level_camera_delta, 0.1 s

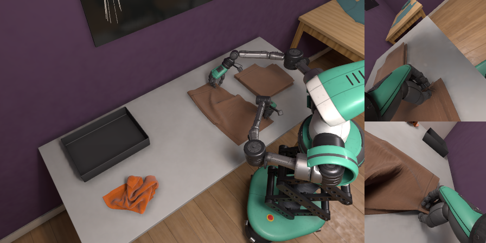R 217 1257 1229, -1 100 -1, -90 -1 -43, 19, tips 15 29 125, 21 62 126, 4 63 125, -12 61 122, -28 68 109. L 492 1261 983, -4 100 -3, -72 -5 -69, 9, tips 15 -32 125, 21 -56 126, 4 -55 126, -13 -54 122, -28 -58 109. Base. Camera 1279, 0 80 60, 100 0 0

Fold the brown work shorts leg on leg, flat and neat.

R497500498500500500491t500505500i500494500m500495500r500494500l500495500 L497500498500500500492t500494500i500507499m500507499r500506500l500505500 B500500500
